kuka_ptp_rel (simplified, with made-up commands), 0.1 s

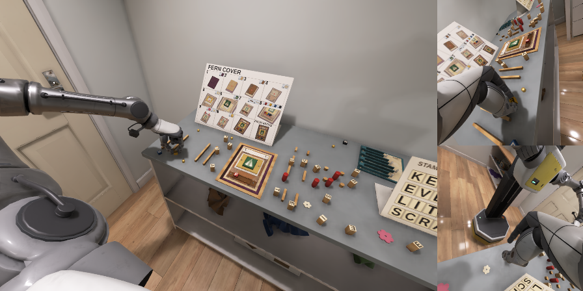R joints 61 84 -51 99 133 -103 -99, 495 -424 152, 0 0 -100, -70 71 0, 10, tips 16 32 134, 16 70 135, 7 47 81, -11 44 71. L joints 45 101 -64 119 113 -32 -34, 506 449 39, 1 0 -100, -65 76 0, 2, tips 16 -37 134, 17 -65 136, 7 -48 70, -11 -45 61. Torso joints 647. Base. Head 28 41. Camera 128 40 534, 66 36 -66, 48 -88 0

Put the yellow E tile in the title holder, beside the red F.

R: GRIP(10.2)
L: PTP_REL {A1 0.06, A2 0.08, A3 0.08, A4 0.07, A5 0.04, A6 -0.09, A7 0.07}
L: GRIP(0.0)
